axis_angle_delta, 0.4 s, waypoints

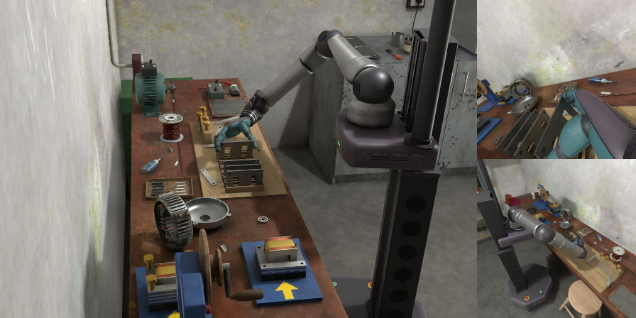R 471 -156 103, -17 88 -45, 97 24 9, 96, tips 14 -19 119, 21 115 119, 4 109 123, -13 110 120, -28 104 102. Base. Camera 387 1650 994, 4 -89 -46, -100 -5 2

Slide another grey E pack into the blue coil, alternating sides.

position: 0.9 -2.6 -1.9; rotation: -0.98 -0.20 0.00 19.3; thumb: 0.0 0.7 0.2; index: 0.0 -1.0 0.4; middle: 0.0 -0.3 0.1; ring: 0.1 -0.4 0.1; little: 0.0 0.0 0.0
base: 0.0 0.0 0.0
